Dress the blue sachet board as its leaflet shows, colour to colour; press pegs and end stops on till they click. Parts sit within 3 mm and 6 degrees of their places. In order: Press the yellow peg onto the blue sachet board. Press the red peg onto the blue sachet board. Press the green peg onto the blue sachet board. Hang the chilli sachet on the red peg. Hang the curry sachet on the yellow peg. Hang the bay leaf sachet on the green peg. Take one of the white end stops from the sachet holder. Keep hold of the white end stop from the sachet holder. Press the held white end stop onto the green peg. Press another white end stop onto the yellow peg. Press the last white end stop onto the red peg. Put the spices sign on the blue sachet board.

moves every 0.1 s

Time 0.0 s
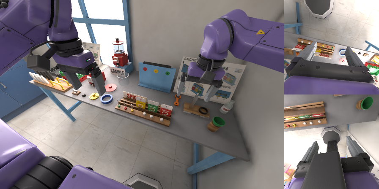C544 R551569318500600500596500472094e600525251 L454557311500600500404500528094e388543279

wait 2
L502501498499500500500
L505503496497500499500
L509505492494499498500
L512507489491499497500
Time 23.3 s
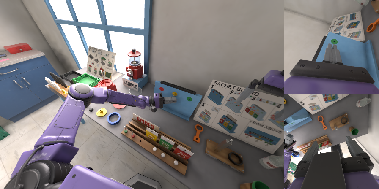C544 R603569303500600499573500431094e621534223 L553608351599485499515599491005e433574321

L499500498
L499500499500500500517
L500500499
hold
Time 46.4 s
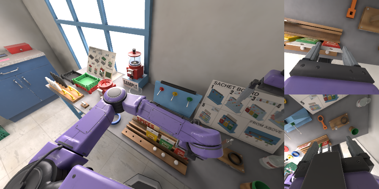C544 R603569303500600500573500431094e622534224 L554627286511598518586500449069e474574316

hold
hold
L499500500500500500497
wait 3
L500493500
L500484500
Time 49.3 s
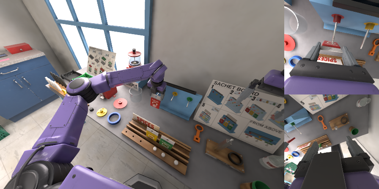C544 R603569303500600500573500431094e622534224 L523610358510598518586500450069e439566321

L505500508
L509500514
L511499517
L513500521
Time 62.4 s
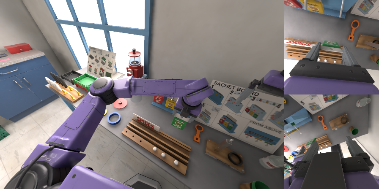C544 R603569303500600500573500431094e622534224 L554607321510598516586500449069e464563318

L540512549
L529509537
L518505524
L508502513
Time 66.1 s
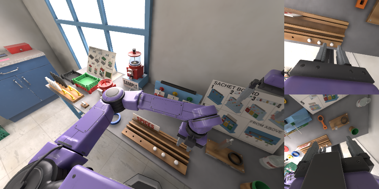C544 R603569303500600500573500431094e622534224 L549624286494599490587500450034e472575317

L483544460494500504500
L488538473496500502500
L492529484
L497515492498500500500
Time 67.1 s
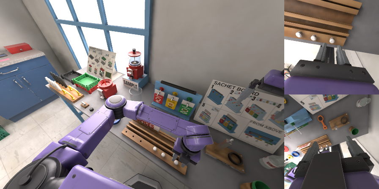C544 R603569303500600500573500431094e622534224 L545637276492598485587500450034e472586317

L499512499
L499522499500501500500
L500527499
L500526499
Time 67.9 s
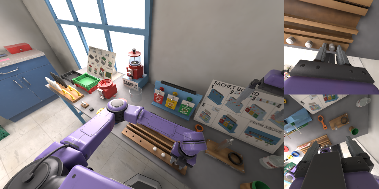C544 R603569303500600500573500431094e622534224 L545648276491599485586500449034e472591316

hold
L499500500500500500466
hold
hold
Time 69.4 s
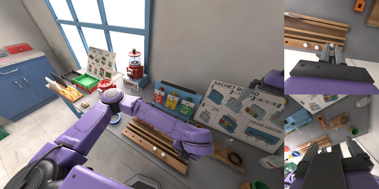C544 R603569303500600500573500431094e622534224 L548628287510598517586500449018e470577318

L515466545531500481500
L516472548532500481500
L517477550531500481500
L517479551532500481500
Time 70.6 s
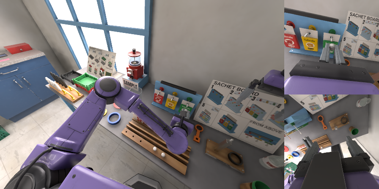C544 R603569303500600500573500431094e622534224 L562610331550520585586501449018e467562317

L504501508
L501501504501500499500
hold
hold
L501499503
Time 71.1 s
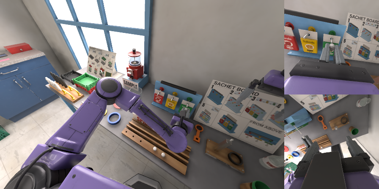C544 R603569303500600500573500431094e622534224 L563610332550517585586500449018e468563317

L503499506
L505498510
L506499512
L507499513
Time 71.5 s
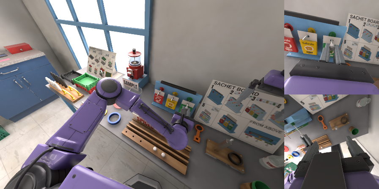C544 R603569303500600500573500431094e622534224 L564610335550517585586500449018e468563317

L507500512
L507500511
L508500514
L509500516
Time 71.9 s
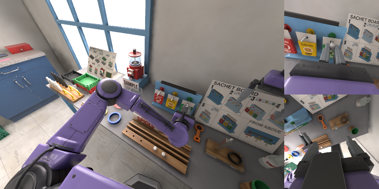C544 R603568303500600500573500431094e623534225 L567610338550518585586500449018e469565319

L509501517
L507502514
hold
L503502507
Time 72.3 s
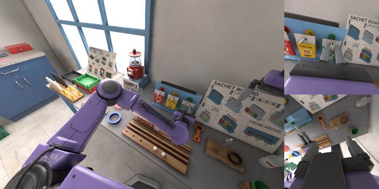C544 R603569303500600500573500431094e622534225 L567609339550517585586500449018e468565319

L500503504
L499504501
L498504499
hold
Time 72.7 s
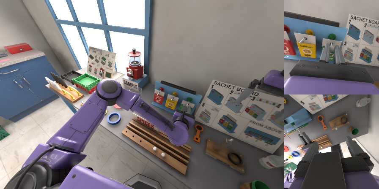C544 R603569303500600500573500431094e622534224 L566610338550517585586500449018e468565318

hold
hold
L498501497
L497501494
L494500490
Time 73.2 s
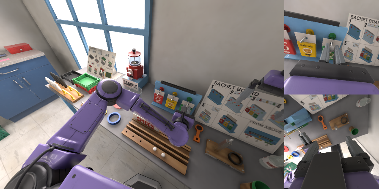C544 R603569303500600500573500431094e622534224 L566610338550517585586500449018e468565318

L492499487
L491498487
L493499489
L495499493
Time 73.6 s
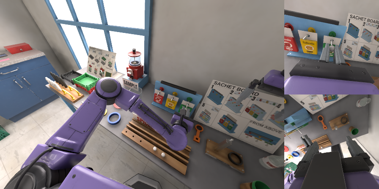C544 R603569303500600500573500431094e622534224 L563610333550517585586500449018e467563317

hold
hold
L500500500
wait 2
L502500502
L504501504501500499500
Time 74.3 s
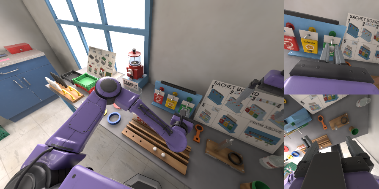C544 R603569303500600500573500431094e622534224 L563610333550517585586500449018e468562317

L506501508
L507502511502500499500
L508502512
L507502511501500499500
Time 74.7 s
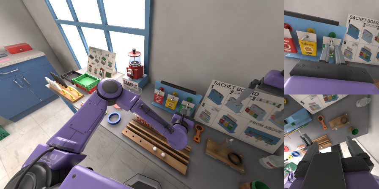C544 R603569303500600500573500431094e622534224 L565610336550515585586500449018e468564317

L506501510
L505499509
L506500511
L506501510
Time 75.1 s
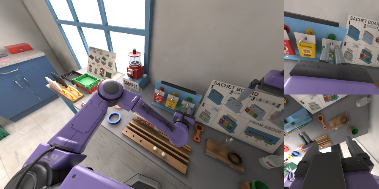C544 R603569303500600500573500431094e622534224 L567610339550514585586500450018e469566318

L504502508
hold
L504502508
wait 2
L503502507
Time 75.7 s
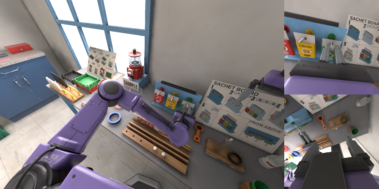C544 R603569303500600500573500431094e622534225 L568610339550515585586500449018e469566318

L502502505
L499502501
L497502497
L494502492
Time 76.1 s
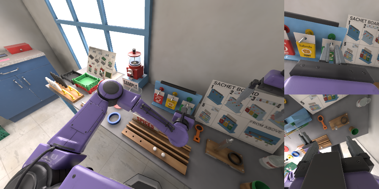C544 R603569303500600499573500431094e622534224 L567610338550514585586500449018e468565317

L491502487
L491500485
L493499489
L497499494
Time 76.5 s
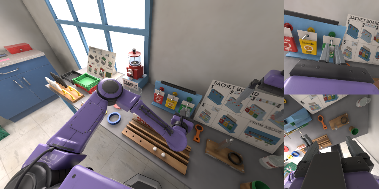C544 R603569303500600500573500431094e622534224 L564611334550515585586500449018e469564317

hold
hold
hold
hold
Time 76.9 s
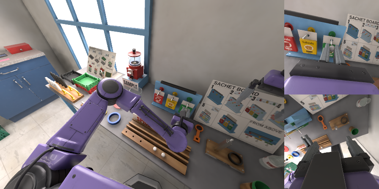C544 R603569303500600500573500431094e622534224 L564611333550515585586500450018e469563317

hold
L500500500503501502500
L499499500506503505500
L499498498513505509500
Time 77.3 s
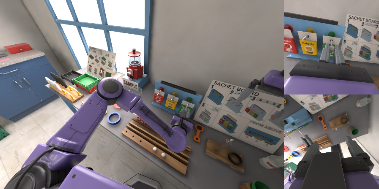C544 R603569303500600500573500431094e622534224 L564610333551513585585505448018e469563317

L498497497518507513500
L499496497523509516500
L499496497526510518500
L499496497527511519500
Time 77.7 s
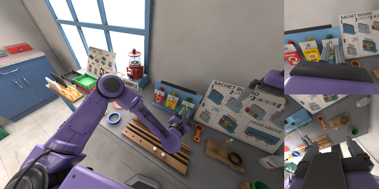C544 R603569303500600500573500431094e622534224 L564609332559501581576535445018e471557315

L499497497527511519500
L499498499527511519500
L500500499527511519500
L500501500527511519500
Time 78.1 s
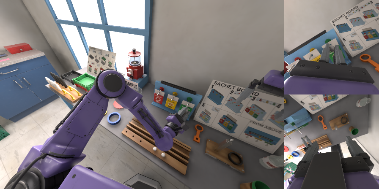C544 R603569303500600500573500431094e622534224 L563609332569492571557567453018e473550311

L501501500527511519500
L501501501527511519500
L502502502527511519500
L502503503526511519500
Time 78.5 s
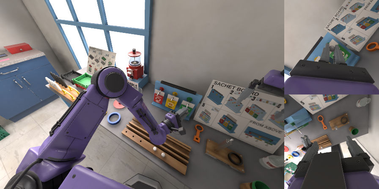C544 R603569303500600500573500431094e622534224 L564609332580489558533590472018e475545308

L503503504526511519500
L503504504525511519500
L503504505524510517500e502491493
L502503504519508513500e497495498
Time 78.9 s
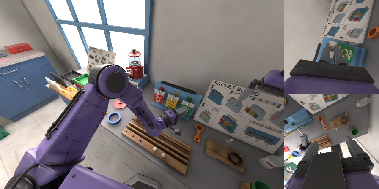C544 R603569303500600500573500431094e622534224 L565611334589492545510599497018e477541304

L501502503513505509500e494499503
L500501502507503505500
hold
hold
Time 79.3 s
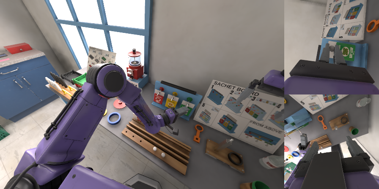C544 R603569303500600500573500431094e622534224 L565611334591494541503600506018e475541305

hold
hold
L501499501
L502499502
L504499504
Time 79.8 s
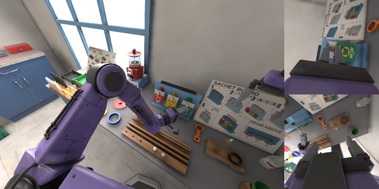C544 R603569303500600500573500431094e622534224 L566611335591494541504600506018e475541305

L504499504
L503499505
L503499505
L503499506
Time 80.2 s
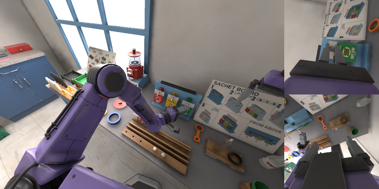C544 R603569303500600500573500431094e622534224 L567611336591494541504600506018e475541305

L503500505
L502500504
L502500504
hold
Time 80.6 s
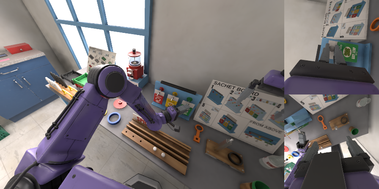C544 R603569303500600500573500431094e622534224 L568611338591494541504600506018e476542305

hold
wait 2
L501500502
L502499505499500501500
L503499507498500502500
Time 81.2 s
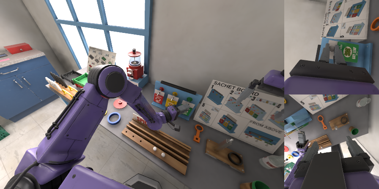C544 R603569303500600500573500431094e622534224 L568611338591495541503600506018e476542306

L504497508497500503500
L505496509496500503500
L505496510496500502500
hold
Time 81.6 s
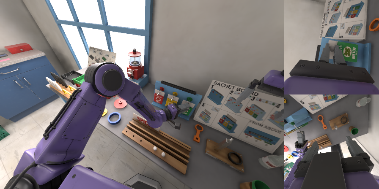C544 R603569303500600500573500431094e622534225 L569610340592499540500600501018e474540306

L504498508
L502499505
L500499502
L499500499
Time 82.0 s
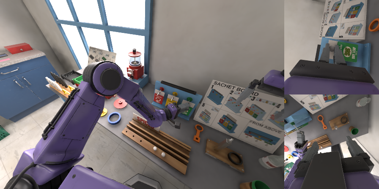C544 R603569303500600500573500431094e622534224 L568610339592500540500600500018e474539305

L498500497500499500500
hold
hold
hold
L499500498
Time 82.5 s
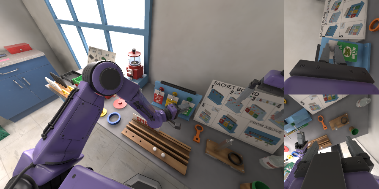C544 R603569303500600499573500431094e622534223 L568609339591500541500600500018e473539304

L500500499500500500516
hold
hold
hold
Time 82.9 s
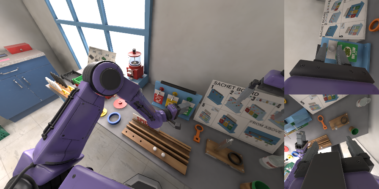C544 R603569303500600500573500431094e622534224 L568609339591500541500600500034e474539305

hold
L497500496
L493499491
L487499483497499498500
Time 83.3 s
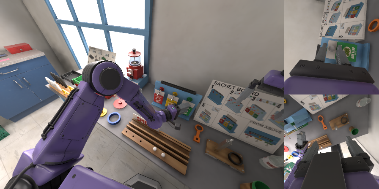C544 R603569303500600499573500431094e622534224 L567610337591501541499600500034e473538304

L483498479493496495500
L484497480483491490500
L487495484474485484500
L490494489466481479500
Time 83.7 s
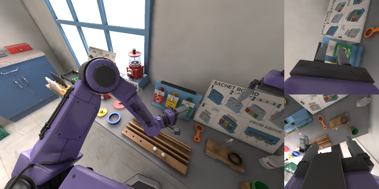C544 R603569303500600500573500431094e622534224 L562608331587499549510598485034e471538305

L491494492462479477500
L490495493461479478500
L490497492461478479500
L488500490460477482500
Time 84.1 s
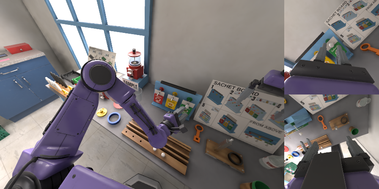C544 R603569303500600500573500431094e622534224 L559607328573503569543576451034e466542310

L488503489459476485500
L486506487458477488500
L486509485457477491500
L485510483456477493500
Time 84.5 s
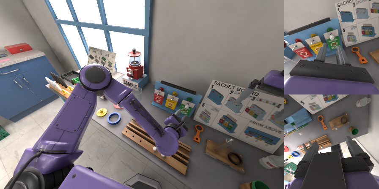C544 R603569303500600500573500431094e622534224 L554609324554530579569538438034e461548315

L484511480456478495500
L482514475457480500500
L479518469458484506500
L474523462459489514500
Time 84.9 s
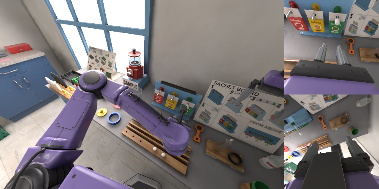C544 R603569303500600500573500431094e622534224 L549613316537566565584506446034e456557319

L470526456459494519500
L468529452460498523500
L468532451460500524500
L468537451461500524500
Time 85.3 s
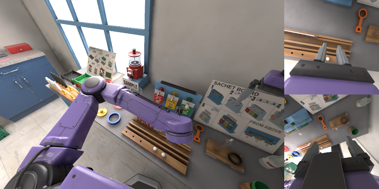C544 R603569303500600500573500431094e622534224 L539622300516595527587500450034e454565321

L470541454463500522500
L476538463471500518500
L482531473479501513500
L490519485488501508500
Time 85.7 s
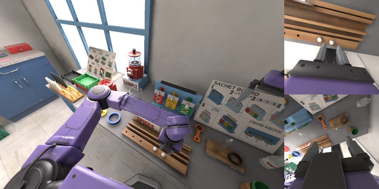C544 R603569303500600500573500431094e622534224 L530635286494599490587500450034e455577321

hold
hold
hold
hold
L500506499
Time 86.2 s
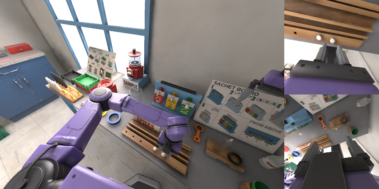C544 R603569303500600500573500431094e622534224 L529637284491598485586500450034e455579322

L500512499
L500522498
L500528499
L500527499
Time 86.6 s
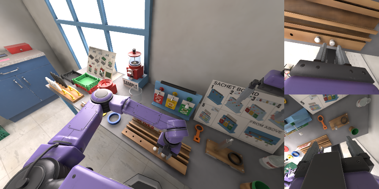C544 R603569303500600500573500431094e622534224 L529643284491598485586500450034e456582321

L500520499
L500510500
hold
hold
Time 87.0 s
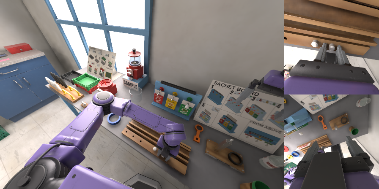C544 R603569303500600500573500431094e622534224 L529648284491598485586500450034e456585321

hold
L500500500500500499466
hold
hold
hold
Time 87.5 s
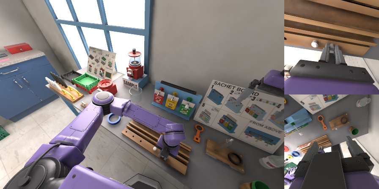C544 R603569303500600500573500431094e622534224 L529648284492599485586500450018e456585321

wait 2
L500495500
L500489501501500500500
L501477506505500497500
L503467513511500493500
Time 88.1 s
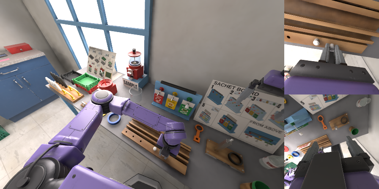C544 R603569303500600499573500431094e622534224 L529644285493599488586500450018e455583321

L505457523519500488500
L506453530525500485500
L508454538529500483500
L509459543531500482500
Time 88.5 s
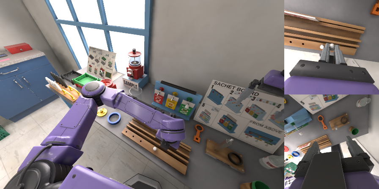C544 R603569303500600500573500431094e622534224 L531628296510598517586500450018e451571322

L511467549532500481500
L512473552532500481500
L512477555532500481500
L512479555531500480500
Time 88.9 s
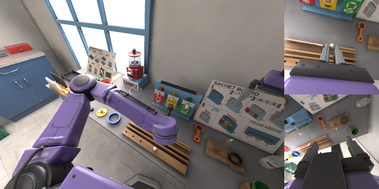C544 R603569303500600500573500431094e622534224 L535619313530580552586500450018e445562321

L512480555531500480500
L512481553532500480500
L511484550532500481500
L510487546531500481500
